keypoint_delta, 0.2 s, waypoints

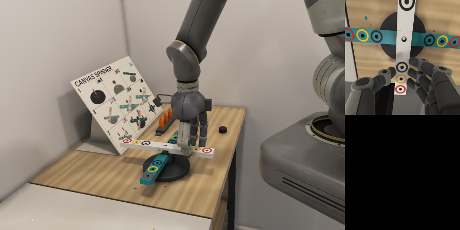R 26 415 746, 0 100 3, 32 -3 95, 26, tips 0 -28 175, 30 23 178, 0 22 178, -30 22 178. Base. Camera 508, -2 39 92, 100 6 0

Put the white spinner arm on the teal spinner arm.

R500504500504499515495500488t500519493i500491497m500491497r500489497 B500500500
